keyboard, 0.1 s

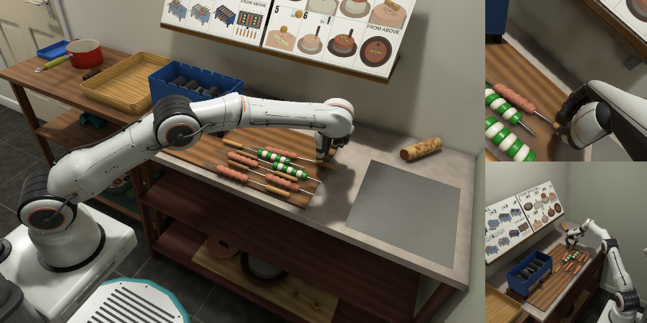R 288 759 900, 3 100 6, 34 -6 94, 24, tips 22 44 177, 34 89 178, 9 89 178, -14 57 94, -31 56 84. Base. Camera 1678, 2 66 75, 100 -3 0

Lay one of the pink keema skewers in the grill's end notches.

> f8
